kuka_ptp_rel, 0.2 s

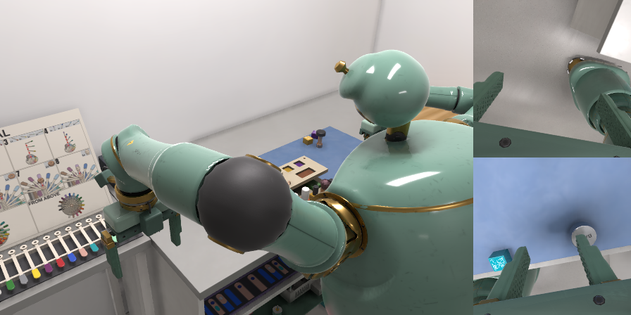R joints 136 91 -119 127 127 -112 76, 384 -408 81, 0 0 -100, -5 -100 0, 56. L joints 37 139 -24 126 156 -84 33, 328 437 217, 0 0 -100, 0 -100 0, 110. Torso joints 204. Base. Camera -184 672 745, 64 -56 -52, -66 -75 0

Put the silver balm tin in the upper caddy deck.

R: PTP_REL {A1 0.55, A2 5.26, A3 -0.81, A4 -1.85, A5 -1.81, A6 -1.59, A7 -5.61}
L: PTP_REL {A1 0.16, A2 0.13, A3 0.03, A4 -0.11, A5 0.26, A6 -0.20, A7 -0.08}
SET_torso({t1 -1.3})
